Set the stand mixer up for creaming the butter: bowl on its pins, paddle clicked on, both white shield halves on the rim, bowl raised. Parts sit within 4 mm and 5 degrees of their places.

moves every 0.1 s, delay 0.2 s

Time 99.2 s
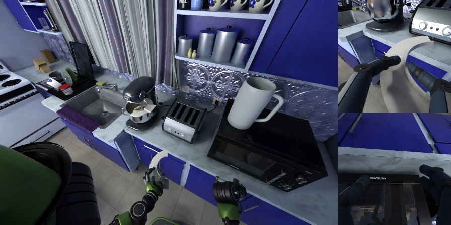C544 R580692306516585550404501528085t500448645i512551647m488551647e555659198 L475693323484534593599510513025t500528645i512501643m488470647e400640224 E519544

B516526511
B522536515
B527545519
B531552521
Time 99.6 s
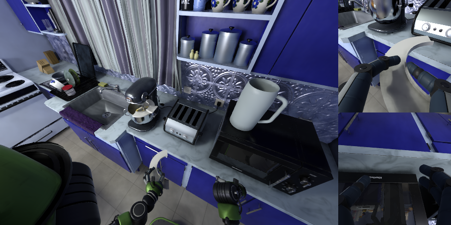C544 R579693307515585550404500528085t500448645i512551647m488551647e553659201 L474692324484533593599511513025t500528645i512501643m488470647e398640227 E519544

B533556523
R500500500 B534558524
B534558525
B533556524
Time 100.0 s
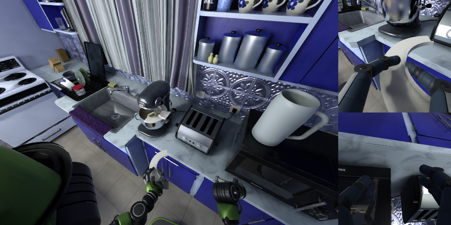C544 R580692306515585550404501528085t500448645i512551647m488551647e555659198 L475693323484534593599510513025t500528645i512501643m488470647e400640224 E519544

B530552522
B527546519
B522538516
B517528512
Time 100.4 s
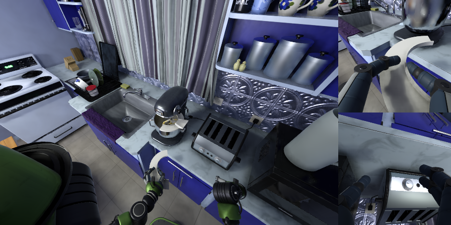C544 R581693306516585550404501528085t500448645i512551647m488551647e556659197 L475693323484534593599510513025t500528645i512501643m488470647e400640224 E519544

B510518508
hold
hold
hold
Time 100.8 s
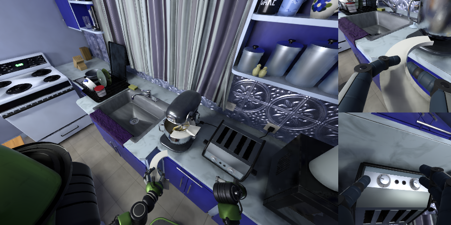C544 R582692305516585550404501529085t500448645i512551647m488551647e557659196 L476693322485534593599510513025t500528645i512501643m488470647e401640223 E519544

hold
hold
L498501502500500500500
hold
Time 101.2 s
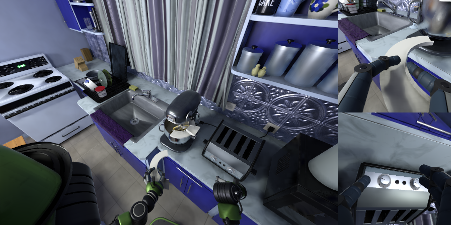C544 R580693306515585550404501528085t500448645i512551647m488551647e554659199 L475693323484534593599510513025t500528645i512501643m488470647e399640226 E519544

hold
hold
hold
L502494499501501500500
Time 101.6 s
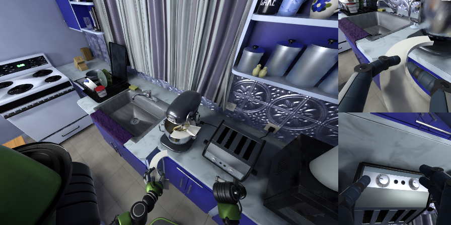C544 R581693306516585550404501528085t500448645i512551647m488551647e556659198 L475693323484534593599510513025t500528645i512501643m488470647e400640224 E519544

L503487499502503499500
L505474499504506497500
L508461499506509495500
L512448499508511493500
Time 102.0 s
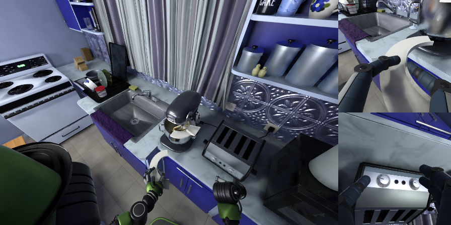C544 R580693306515585550404501528085t500448645i512551647m488551647e555659198 L475692323485533593599510512025t500528645i512501643m488470647e400640224 E519544

L516439501510512492500
L518435503511512491500
L520434507512511490500
L521436512513510490500
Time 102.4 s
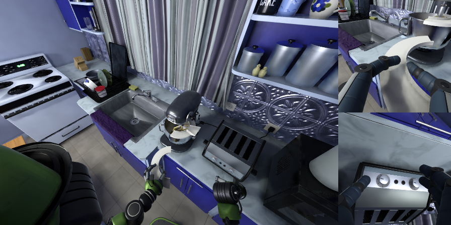C544 R581693306516585550404501528085t500448645i512551647m488551647e555659198 L479678323497527596600503502025t500528645i512501643m488470647e400636216 E519544

L522438518513509489500
L522440524514508490500
L521443529514508490500
L519447535514507491500
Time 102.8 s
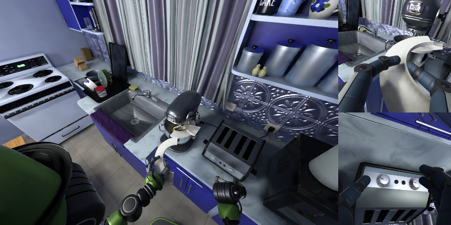C544 R580692306516585550404501528085t500448645i512551647m488551647e555659198 L485658326510514598599493491025t500528645i512501643m488470647e408636208 E519544

L515451540513506492500
L510456547512505494500
L505460552510504496500
L498466557507503499500
